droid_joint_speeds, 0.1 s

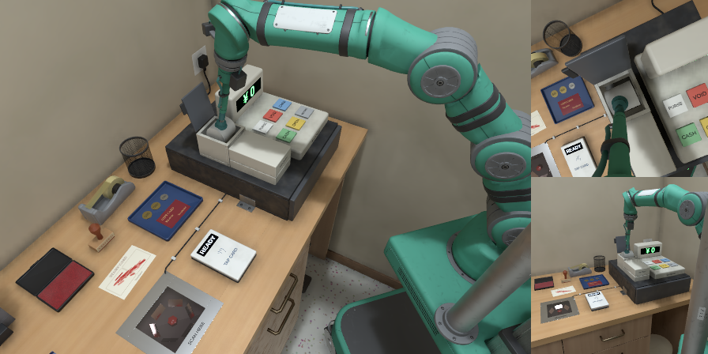R joints -53 32 6 56 -29 86 -2, 509 555 201, 20 14 -97, 50 -86 -3, 0. Torso joints 531. Camera -235 646 815, 65 -18 -74, -28 -96 0

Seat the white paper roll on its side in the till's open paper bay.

[-0.01, -0.03, 0.12, 0.13, 0.09, -0.28, 0.13, 1.00, 0.000]
